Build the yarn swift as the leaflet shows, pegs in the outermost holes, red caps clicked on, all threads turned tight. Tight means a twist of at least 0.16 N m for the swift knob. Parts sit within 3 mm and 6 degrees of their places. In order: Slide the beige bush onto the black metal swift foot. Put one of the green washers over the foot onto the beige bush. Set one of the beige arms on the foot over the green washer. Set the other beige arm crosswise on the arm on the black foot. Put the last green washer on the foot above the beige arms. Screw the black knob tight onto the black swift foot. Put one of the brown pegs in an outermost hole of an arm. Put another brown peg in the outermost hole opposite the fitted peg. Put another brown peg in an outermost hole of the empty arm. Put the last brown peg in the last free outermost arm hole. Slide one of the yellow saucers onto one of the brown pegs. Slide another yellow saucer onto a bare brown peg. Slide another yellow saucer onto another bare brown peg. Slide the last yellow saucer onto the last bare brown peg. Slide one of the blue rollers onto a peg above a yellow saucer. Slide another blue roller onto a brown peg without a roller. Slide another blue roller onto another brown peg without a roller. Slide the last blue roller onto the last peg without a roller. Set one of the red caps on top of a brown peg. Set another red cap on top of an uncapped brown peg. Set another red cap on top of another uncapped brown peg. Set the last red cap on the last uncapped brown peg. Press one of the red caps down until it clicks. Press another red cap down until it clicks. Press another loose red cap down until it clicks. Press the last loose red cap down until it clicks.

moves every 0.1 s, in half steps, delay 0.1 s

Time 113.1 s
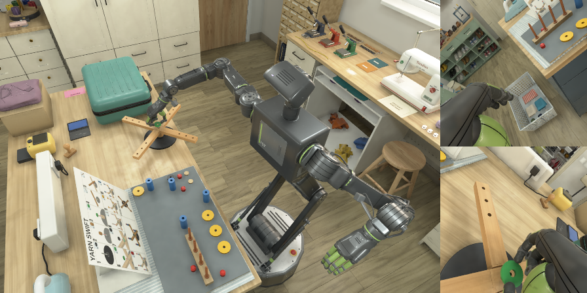C546 R415760544500600498412499453019t517523607i518568608m506545564r490542558l478541552e502704593 L597732354501600500592499540096t515512623i521394624m504394625r487393622l472396602e662733396

hold
R497508499
R497518499499500498500
R498518497
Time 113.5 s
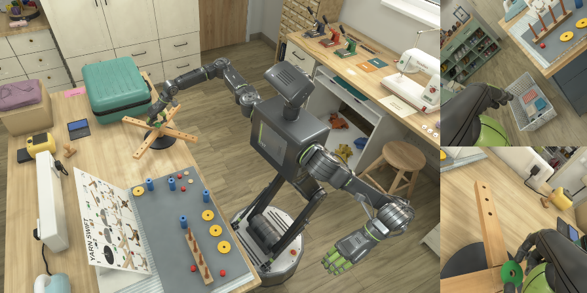C546 R415761544500600498412499453019t518523607i518568608m506545564r490542558l478541552e502704593 L597732354501600500592499540096t515512623i521394624m504394625r487393622l472396602e662733396

R498512497
R499508498
hold
hold
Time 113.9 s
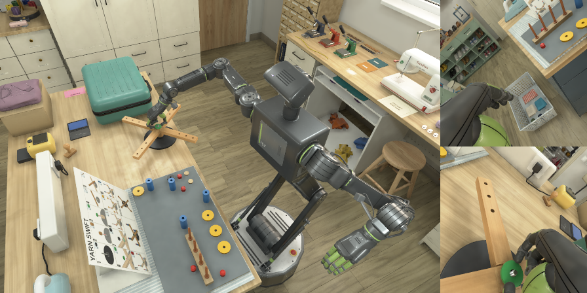C546 R415764544500600497411499453019t518523607i518568608m506545564r490542558l478541552e502704593 L597732354501600500592499540096t515512623i521394624m504394625r487393622l472396602e662733396

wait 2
R500500500
R502502499
R502506499
R500508500
hold
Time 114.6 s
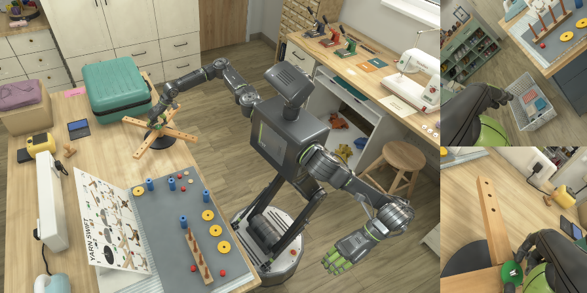C546 R415765544500600497412499453019t518523607i518568608m506545564r490542558l478541552e502704593 L597732354501600500592499540096t515512623i521394624m504394625r487393622l472396602e662733396

hold
R499500498
hold
hold
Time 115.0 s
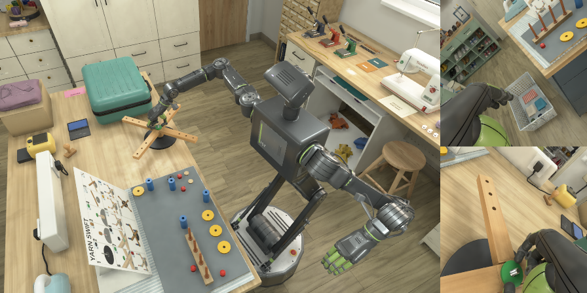C546 R415766544500600497412499453019t518523607i518568608m506545564r490542558l478541552e501704593 L597732354501600500592499540096t515512623i521394624m504394625r487393622l472396602e662733396

hold
Rt499501499i500497499
R499500498t501500500i500499500
Rt500498500i500502500
Rt500495500i500505500
